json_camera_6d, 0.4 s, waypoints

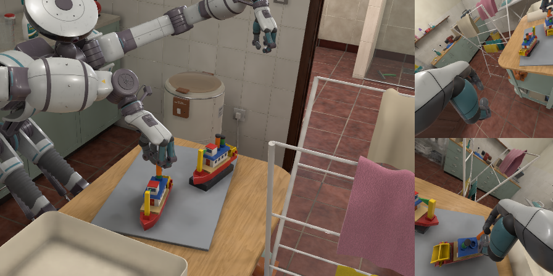R -141 82 1370, 0 91 42, 76 28 -59, 3, tips 24 40 133, 27 70 136, 9 55 79. L 220 -349 1905, -6 88 47, -49 -44 75, 13, tips 24 -35 133, 26 -81 135, 9 -54 93. Camera 891, 7 -88 -48
{"right": {"position": [-0.141, 0.082, 1.370], "rotation": [0.654, -0.320, 0.685, 0.756, 0.277, -0.593], "gripper": 0.003, "thumb": [0.024, 0.040, 0.133], "index": [0.027, 0.070, 0.136], "middle": [0.009, 0.055, 0.079]}, "left": {"position": [0.220, -0.349, 1.905], "rotation": [-0.870, 0.185, -0.457, -0.489, -0.442, 0.752], "gripper": 0.013, "thumb": [0.024, -0.035, 0.133], "index": [0.026, -0.081, 0.135], "middle": [0.009, -0.054, 0.093]}}

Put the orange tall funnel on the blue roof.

{"right": {"position": [-0.152, 0.096, 1.388], "rotation": [0.626, -0.332, 0.705, 0.780, 0.276, -0.562], "gripper": 0.000, "thumb": [0.025, 0.046, 0.131], "index": [0.028, 0.064, 0.133], "middle": [0.009, 0.056, 0.078]}, "left": {"position": [0.221, -0.348, 1.905], "rotation": [-0.870, 0.186, -0.456, -0.489, -0.443, 0.752], "gripper": 0.013, "thumb": [0.024, -0.035, 0.133], "index": [0.026, -0.081, 0.135], "middle": [0.009, -0.054, 0.093]}}
